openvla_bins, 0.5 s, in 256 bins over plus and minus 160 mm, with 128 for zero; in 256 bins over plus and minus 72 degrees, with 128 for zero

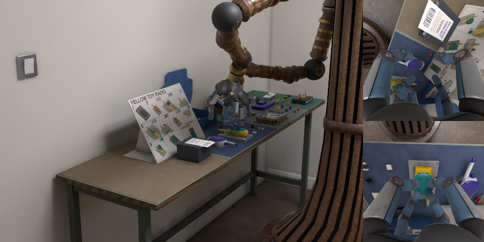R 273 18 2452, 1 96 29, -98 7 -20, 29, tips 0 -25 178, 24 -1 178, 0 24 178, -24 0 178. L 170 -22 2242, -33 88 35, -72 0 -69, 80, tips 0 50 179, 50 0 179, 0 -50 179, -50 0 179. Base. Camera 783, -1 -96 -28

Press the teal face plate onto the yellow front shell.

127 121 126 128 128 128 41 128 128 128 129 128 128 128 129 129 128 128 128 128 128 128 128 128 128 104 128 128 128 128 128 128 128 128 128 128 128 128 128 128 128
